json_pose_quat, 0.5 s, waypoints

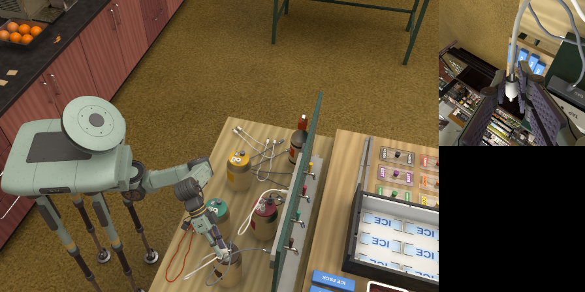R 606 -470 463, 40 -57 -72, 24 82 -52, 15. Base. Camera 632 -1199 1822, 0 67 -75, 100 -4 -4
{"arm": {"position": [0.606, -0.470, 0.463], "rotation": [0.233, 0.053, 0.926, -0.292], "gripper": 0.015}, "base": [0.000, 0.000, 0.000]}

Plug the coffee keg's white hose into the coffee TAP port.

{"arm": {"rotation": [0.233, 0.053, 0.926, -0.293], "gripper": 0.000}, "base": [0.067, -0.041, 0.000]}
